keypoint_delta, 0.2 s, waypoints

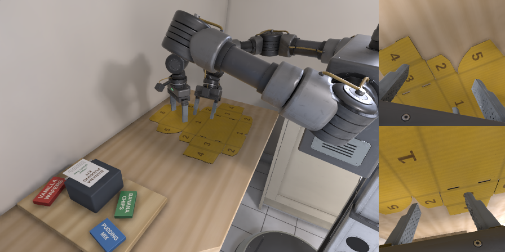R 77 532 903, -20 87 -46, 91 -1 -42, 70. L -29 481 822, 3 100 -4, -45 5 89, 100. Base. Camera 1517, 1 55 83, 100 -3 0

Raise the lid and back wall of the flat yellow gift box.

R501500500500500500500500499 L469529532458499464547499540 B500500500
